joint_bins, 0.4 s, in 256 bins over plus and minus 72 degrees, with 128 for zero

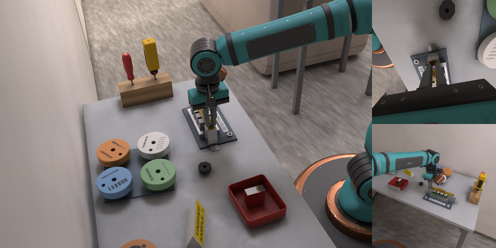R joints 36 -4 108 0 77 74, 503 -316 926, 0 1 -100, 94 -34 -1, 10. Camera 1033 424 1672, -40 -66 -63, -81 57 -9

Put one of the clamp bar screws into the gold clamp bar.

128 128 128 128 128 128 55
